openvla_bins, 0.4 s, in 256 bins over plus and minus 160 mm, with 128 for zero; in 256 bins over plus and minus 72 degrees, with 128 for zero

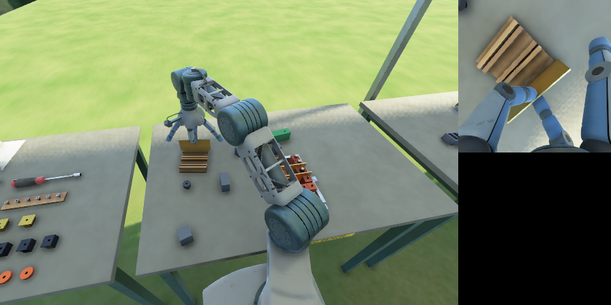R -143 -54 852, 0 70 72, 0 -72 70, 0, tips 0 -9 156, 107 0 151, 0 8 157, -108 0 151. Base. Camera 652, 0 -70 -71

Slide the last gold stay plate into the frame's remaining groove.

176 119 83 127 125 125 1 128 128 128 125 128 130 128 128 128 129 128 129 128 128 128
